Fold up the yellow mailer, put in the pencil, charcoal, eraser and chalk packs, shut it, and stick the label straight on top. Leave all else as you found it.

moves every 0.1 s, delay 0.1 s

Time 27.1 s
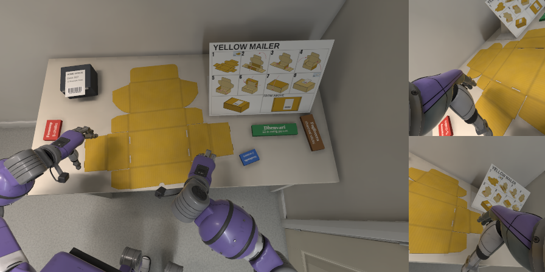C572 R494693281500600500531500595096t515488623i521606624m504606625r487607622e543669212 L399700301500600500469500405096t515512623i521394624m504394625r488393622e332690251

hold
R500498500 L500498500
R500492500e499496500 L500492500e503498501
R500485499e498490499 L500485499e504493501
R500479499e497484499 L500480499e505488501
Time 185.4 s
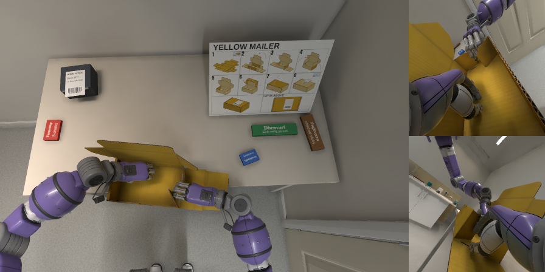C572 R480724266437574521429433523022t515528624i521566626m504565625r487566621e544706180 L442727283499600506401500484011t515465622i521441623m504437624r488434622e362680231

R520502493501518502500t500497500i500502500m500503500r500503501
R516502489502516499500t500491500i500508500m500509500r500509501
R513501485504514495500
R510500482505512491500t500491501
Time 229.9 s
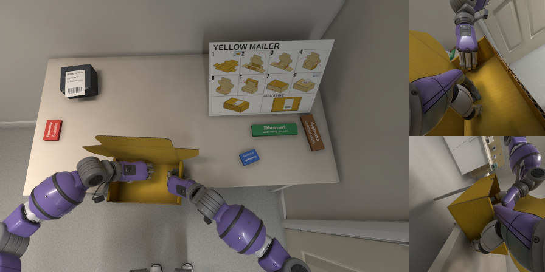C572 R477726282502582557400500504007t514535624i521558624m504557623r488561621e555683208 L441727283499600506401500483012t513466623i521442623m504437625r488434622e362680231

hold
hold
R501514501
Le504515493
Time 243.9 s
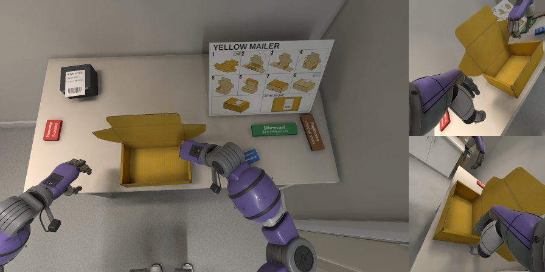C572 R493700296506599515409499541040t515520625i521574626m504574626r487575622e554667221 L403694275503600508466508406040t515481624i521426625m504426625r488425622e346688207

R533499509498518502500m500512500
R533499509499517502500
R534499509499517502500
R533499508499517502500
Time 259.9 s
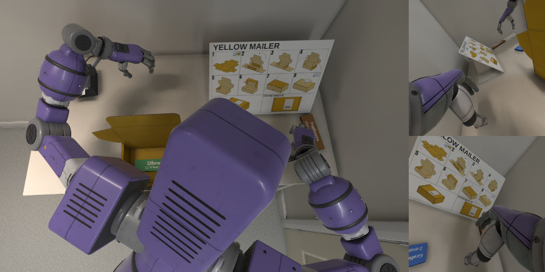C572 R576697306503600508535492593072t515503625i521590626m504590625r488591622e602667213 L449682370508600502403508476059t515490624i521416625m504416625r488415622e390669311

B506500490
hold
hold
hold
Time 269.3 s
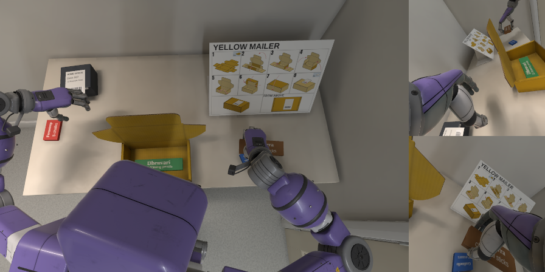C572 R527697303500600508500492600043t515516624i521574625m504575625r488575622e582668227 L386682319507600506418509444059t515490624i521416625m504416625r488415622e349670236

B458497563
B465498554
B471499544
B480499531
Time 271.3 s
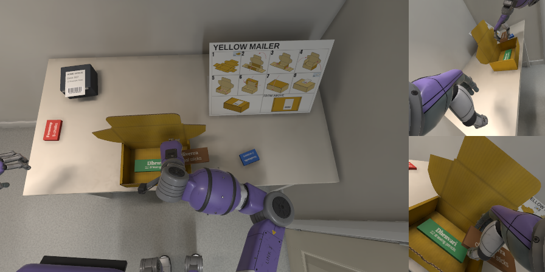C572 R465698294499600503488497599043t515516624i521574625m504575625r488575622e536676254 L358682277505600507432508427059t515490624i521416625m504416625r488415622e340669194

R452504501498504499500e449500514
R457509501499504500500e456502508
R469523501499503500500
R485537500500501500500
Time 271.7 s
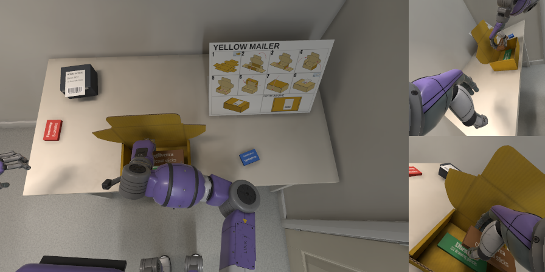C572 R446701294500600500494500600043t515516624i521574625m504575625r488575622e518677258 L358682277505600507432508427059t515490624i521416625m504416625r488415622e340669194

R496545500
R500545500
R501535500e505513492
R500522500
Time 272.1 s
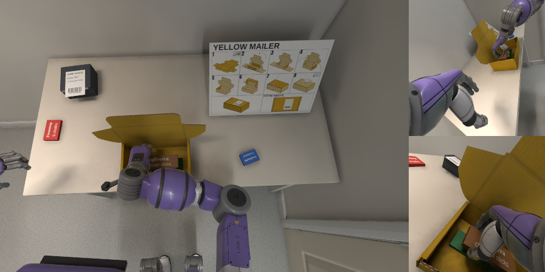C572 R443720295501600500494500600043t515516624i521574625m504575625r488575622e518685254 L358682277505600507432509427059t515490624i521416625m504416625r488415622e340669194

R500510500
hold
hold
hold
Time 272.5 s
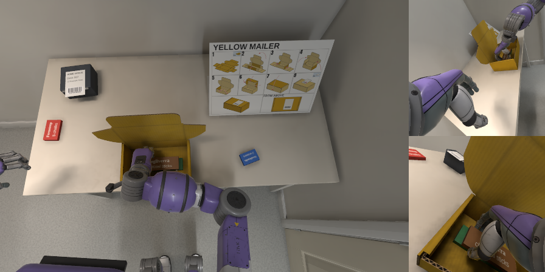C572 R443723295500600500494500600044t515516624i521575625m504575625r488575622e518686253 L358682277505600507432509427059t515490624i521416625m504416625r488415622e340669194

Rt500518497i500490498m500494499r500497499
Rt499500500i500499500m500499500r500499500
Rt500499500i500501500m500501500r500501500
Rt500499500i500502500m500502500r500502500
Rt500499500i500502500m500502500r500503500
Rt500499500i500503500m500503500r500503500
Rt500493500i500508500m500508500r500508500
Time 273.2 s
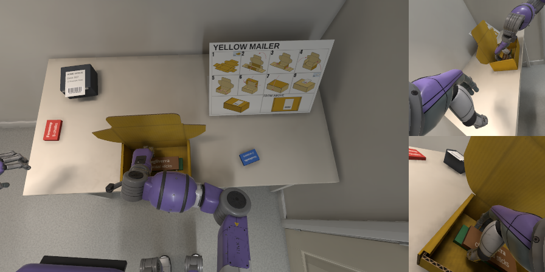C572 R443724294500600500494500600050t515513625i522578626m504578626r488578622e518686253 L358682277505600507432509427059t515490624i521416625m504416625r488415622e340669194

Rt500494500
Rt500496500
Rt500500499
Rt500501500
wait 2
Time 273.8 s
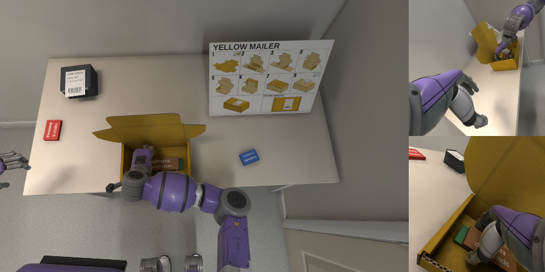C572 R443724294500600500494500600062t515508624i522585626m504585625r488585622e518686253 L358682277505600507432509427059t515490624i521416625m504416625r488415622e340669194

R501478498
R501456497
R501448497e497478513
R504453496t500497500i499503500m500503500r500504500e501473514
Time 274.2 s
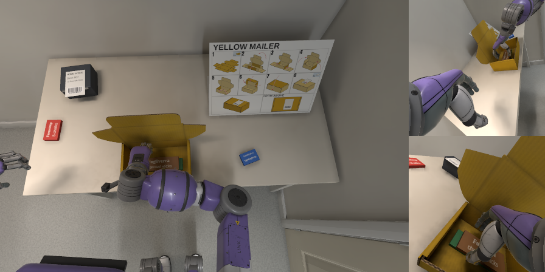C572 R444709293500600500494500600062t515508625i522585626m504585625r488585622e518680256 L358682277506600507432509427059t515490624i521416625m504416625r488415622e340670194

R517466498500499500500e515478508
R532480502500497500500i500503500
R544495504499496500500
R550503504499495500500
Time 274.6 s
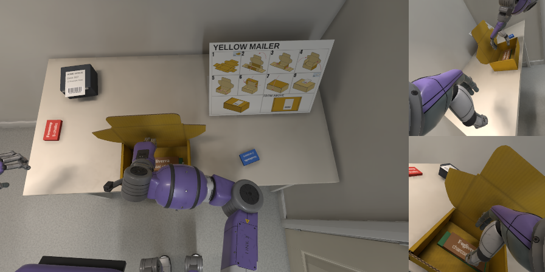C572 R456699294500600500491499600067t515506625i521588626m504588625r488589622e529675257 L358682277506600507432509427059t515490624i521416625m504416625r488415622e340669194

R552506505500495500500
R552506505500495500500e552496477
R552506505499495500500e549492475
R552506505499496500500e547491471
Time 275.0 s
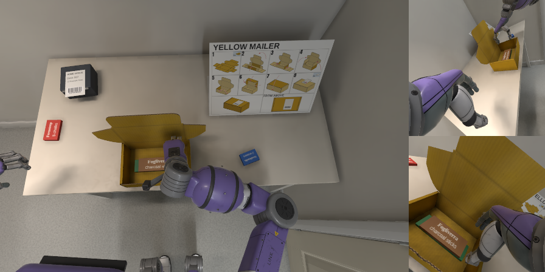C572 R478702295500600500483500599067t515506625i521588626m504588625r488589622e552674247 L358682277506600507432509427059t515490624i521416625m504416625r488415622e340670194

R553506505500496500500e544490468
R553506505500495500500e541488466
R553506505500495500500e537486466
R552506505500496500500
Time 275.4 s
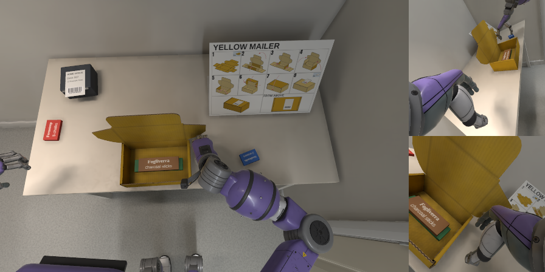C572 R500704297500600500476500597067t515506625i521588626m504588625r488589622e569669233 L358682277506600507432509427059t515490624i521416625m504416625r488415622e340670194

R553506505500496500500
R553505505500495500500
R553506505500495500500
R552506505500496500500
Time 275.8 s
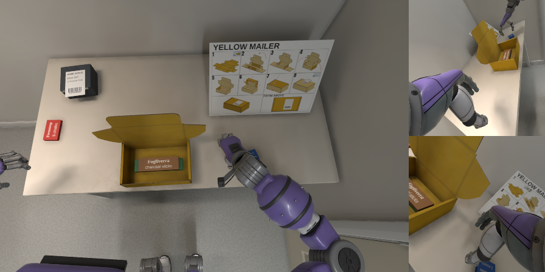C572 R523707299500600500469500595067t515506625i521588626m504588625r488589622e580662219 L358682277506600507432509427059t515490624i521416625m504416625r488415622e340670194

R551506505500496500500
R549506505500496500500
R532503503500497500500
R512501501
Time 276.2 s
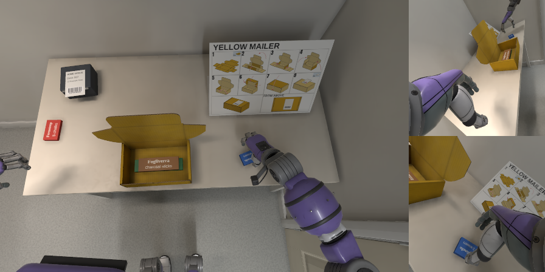C572 R542709301499600500464500593067t515506625i521588626m504588625r488589622e583657211 L358682277506600507432509427059t515490624i521416625m504416625r488415622e340670194

hold
hold
R502518501m500501500
R504534502500499500500
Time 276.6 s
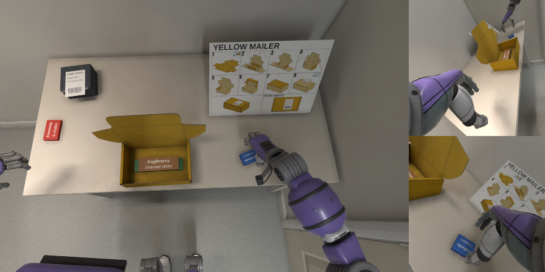C572 R543711301500600500464500593068t515506625i521588626m504588625r488589622e583658211 L358682277506600507432509427059t515490624i521416625m504416625r488415622e340670194

R503536502
R502528501e497506504
R501524500
R500520500
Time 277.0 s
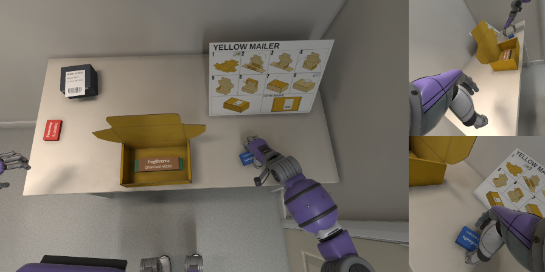C572 R544725302500600500463500593068t515506625i521588626m504589625r488589622e582661213 L358682277505600507432509427059t515490624i521416625m504416625r488415622e340669194

R500513500
R500504500
hold
Rt500502500i500498500m500497500r500498500
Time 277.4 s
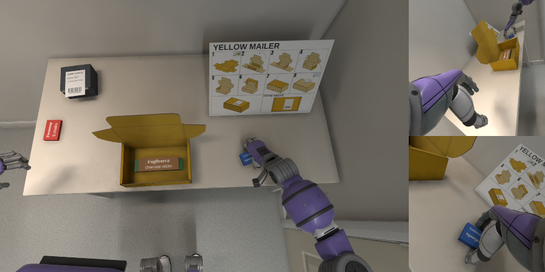C572 R544728302500600500463499593068t515506625i521588626m504589625r488589622e582663213 L358682277505600507432509427059t515490624i521416625m504416625r488415622e340669194

Rt500507500i500492500m500491500r500492500
Rt500511500i500489500m500488500r500488500
Rt500511500i500489500m500488500r500488500
Rt500510500i500488500m500488500r500488500
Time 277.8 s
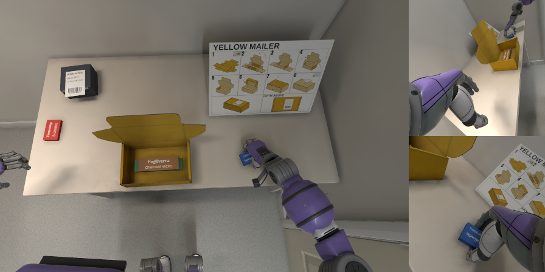C572 R544728302500600500463500593049t515513625i521578626m504577625r488578622e582663213 L358682277506600507432509427059t515490624i521416625m504416625r488415622e340669194

Rt500510500i500489500m500490500r500493500
Rt500499500i500499500m499500500r500494500
Rt501513498i499495499m500499499r500498499
Rt502526494i499488497m500495498r500497499
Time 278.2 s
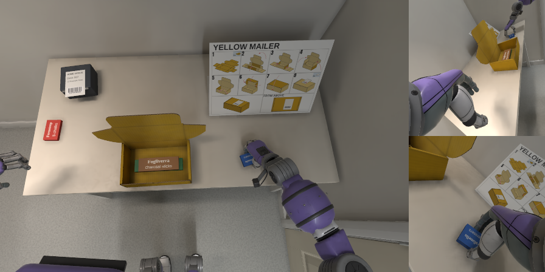C572 R544728302500600500463500593043t515515625i521573626m504573625r487571622e582663213 L358682277505600507432509427059t515490624i521416625m504416625r488415622e340669194

Rt503536490i499482495m500491497r500496499
Rt502533490
Rt502535489i500478494m500487496
Rr501495499
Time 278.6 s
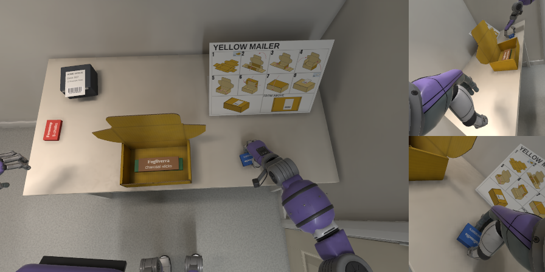C572 R544728302499600500463500593040t516518624i521573626m503572625r487571622e582663213 L358682277505600507432509427059t515490624i521416625m504416625r488415622e340669194

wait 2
R500484500
R499467500
R493458500
R483462499500501500500
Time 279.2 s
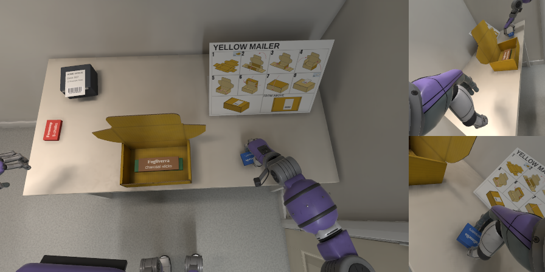C572 R543719302500600500463500593040t516518624i521573626m503572625r488571622e583659212 L358682277505600507432509427059t515490624i521416625m504416625r488415622e340669194

R470473498500503500500
R457485497500504500500
R450491496500505500500t501535489
R447493496500505500500e484514526
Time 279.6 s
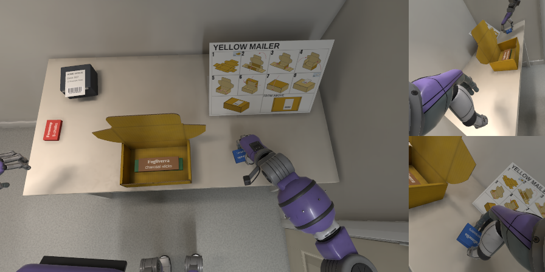C572 R529709301500600500467500595040t516518624i521573626m503572625r488571622e580662218 L358682277505600507432509427059t515490624i521416625m504416625r488415622e340669194

R447493496500505500500e480514530
R446494496500504500500e476517532
R447494496500504500500e472517533
R446494496500505500500e467515535
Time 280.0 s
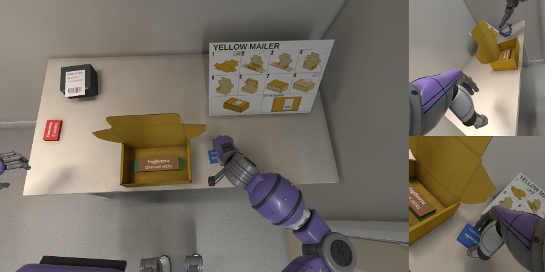C572 R506706299500600500474500597040t516517624i521573626m503572625r488571622e570669231 L358682277505600507432509427059t515490624i521416625m504416625r488415622e340669194

R447493496500505500500e463513535
R446494495499505500500t500535489m501489497e458512535
R447494496500505500500e456509532
R445494496500505500500
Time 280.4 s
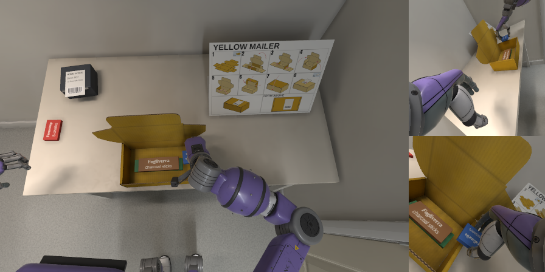C572 R483703297500600500482500598040t515517624i521573626m504572625r488571622e553674246 L358682277505600507432508427059t515490624i521416625m504416625r488415622e340669194

R447494496500505500500
R448494496500504500500
R447494495500504500500
R449496496501505500500e449497516
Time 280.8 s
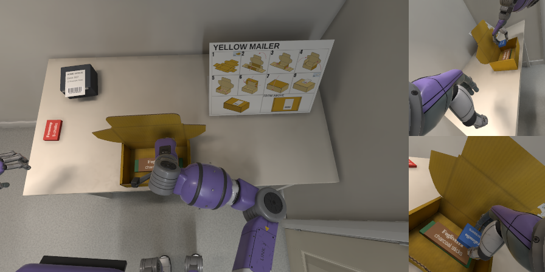C572 R460701296500600500489500599040t515517624i522573626m504572625r488571622e531675256 L358682277505600507432508427059t515490624i521416625m504416625r488415622e340669194

R460509496501504500500
R473523498500502500500
R487538499
R496543500
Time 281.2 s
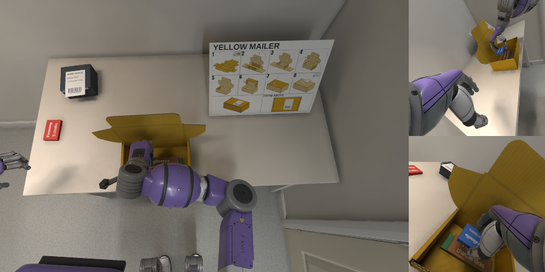C572 R445707295500600500494500600040t515517624i522572626m504572625r488571622e519679257 L358682277505600507432509427059t515490624i521416625m504416625r488415622e340669194

R501536499e504515492
R501524499e504508495
R500511500
R500503500
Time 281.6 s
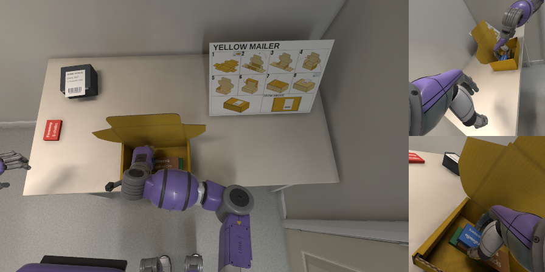C572 R445720295500600500494500600040t515517624i522572626m504572625r488571622e520683255 L358682277505600507432509427059t515490624i521416625m504416625r488415622e340669194

hold
hold
R500501500500501500500t500519497i499489498m500494499r500497499
Rt500501500i500499500m500499500r500499500
Rt500499500i500501500m500501500r500501500
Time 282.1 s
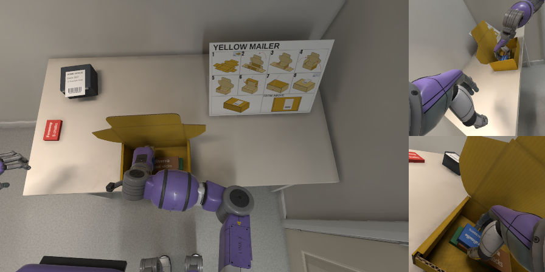C572 R445720295500600500495500600041t514517625i521573626m504572626r488571622e520683254 L358682277505600507432509427059t515490624i521416625m504416625r488415622e340669194

Rt500499500i500502500m500502500r500502500
Rt500499500i500502500m500503500r500503500
Rt500498500i500503500m500503500r500503500
Rt500494500i500507500m500508500r500509500
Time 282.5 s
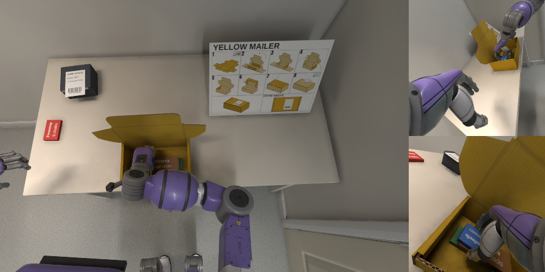C572 R445720295500600500495500600046t514514625i521575626m504575626r488574622e520683254 L358682277506600507432509427059t515490624i521416625m504416625r488415622e340669194

Rt501495500i500508500r500509500
Rt501498500i500505500
R500500500
hold
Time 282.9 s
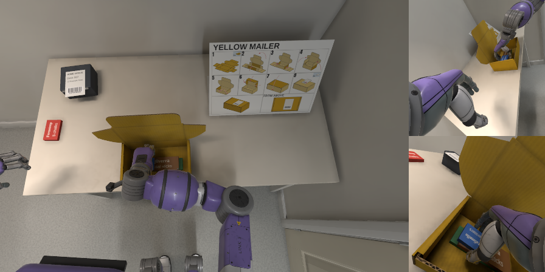C572 R445720295500600500495500600057t515510625i521582626m504582626r488583622e520683254 L358682277505600507432509427059t515490624i521416625m504416625r488415622e340669194

Rt500501500
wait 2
R500479498
R501457496
R502448496e498477512
R505451496e500475512
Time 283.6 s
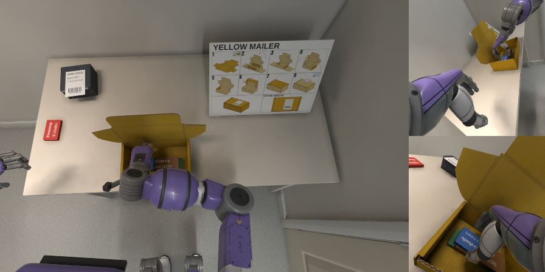C572 R445709294500600500495500600057t515511625i521582626m504582626r488583622e519678257 L358682277505600507432509427059t515490624i521416625m504416625r488415622e340669194

R514455498500498500500e509479508
R525457499501497500500e520480505
R532459500502496500500e531469505
R533461500502496500500e538460503
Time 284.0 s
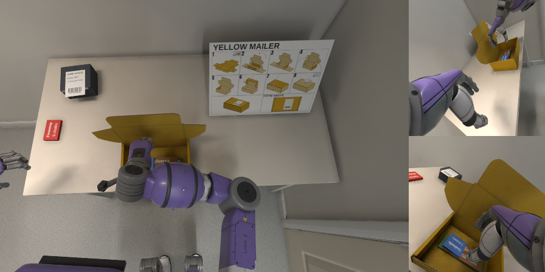C572 R453690293500600502492498600057t515511625i521582626m504582626r488583622e527667260 L358682277506600507432509427059t515490624i521416625m504416625r488415622e340670194

R533461500502497500500e539457499
R533462500501497500500e537462494
R535461500501497500500e534471491
R534462500501497500500e529480489
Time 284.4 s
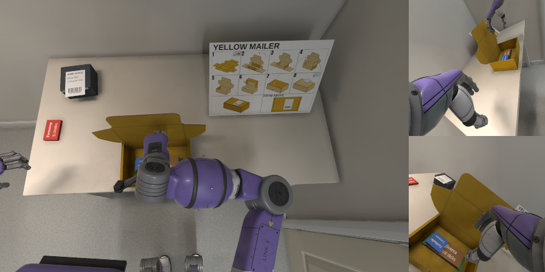C572 R467673293499600505487495599057t515511625i521582626m504582626r488583622e543652258 L358682277506600507432509427059t515490624i521416625m504416625r488415622e340670194

R534461501502496500500e526484488
R533461501502496500500e524482487
R534461500501497500500e524483486
R531464500501497500500e522486486
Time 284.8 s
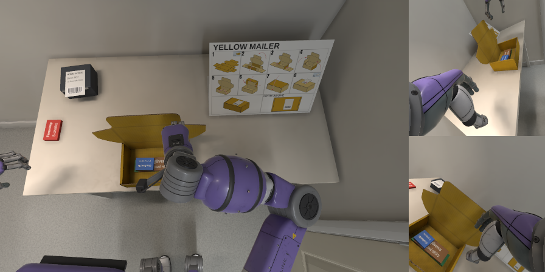C572 R481656293499600508481492598057t515511625i521582626m504582626r488583622e554644252 L358682277506600507432509427059t515490624i521416625m504416625r488415622e340670194

R520477500501498500500
R507492500
hold
hold
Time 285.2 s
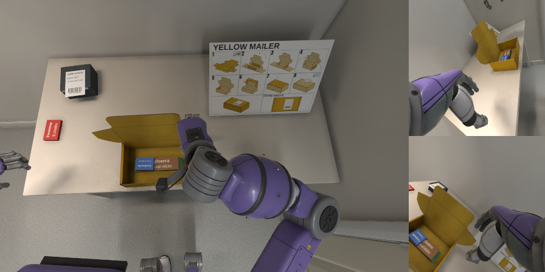C572 R488648293498600509479491597057t515511625i521582626m504582626r488583622e557642250 L358682277506600507432509427059t515490624i521416625m504416625r488415622e340669194

hold
B503503500
B508509500
B514515499
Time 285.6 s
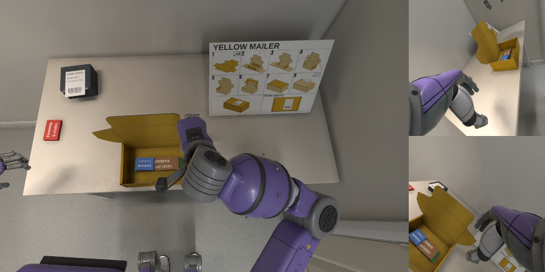C572 R488648293498600509479491597057t515511625i521582626m504582626r488583622e555642251 L357682277505600507432509427059t515490624i521416625m504416625r488415622e339669195

B520521499
B525527499
B528531500
R499500501 B530534500
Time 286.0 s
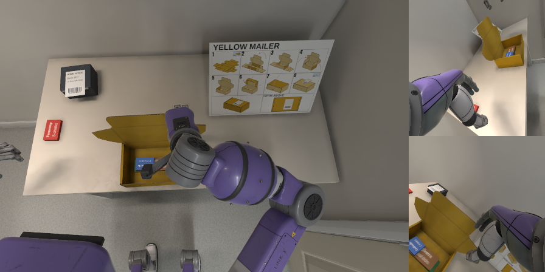C572 R478648302498600509479491597057t515511625i521582626m504582626r488583622e545642261 L348682286505600507432509427059t515490624i521416625m504416625r488415622e328669204

B532535499
B533535499
B532535499
B531534499
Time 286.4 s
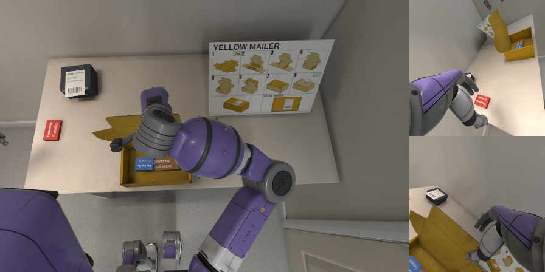C572 R463648315498600509479491597057t515511625i521582626m504582626r488583622e529642274 L332682300505600507432509427059t515490624i521416625m504416625r488415622e312669218

B528530499
B523525500
B518520500
B514516500
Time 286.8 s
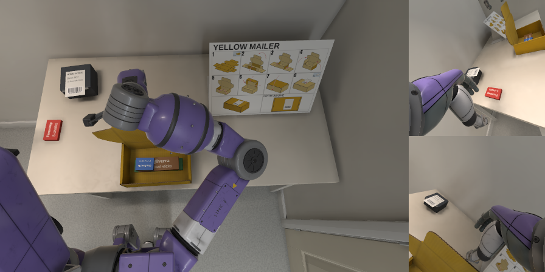C572 R450648326499600508480491598057t515511625i521582626m504582626r488583622e518642284 L319682311506600507432509427059t515490624i521416625m504416625r488415622e301669228

B508509499
hold
hold
hold
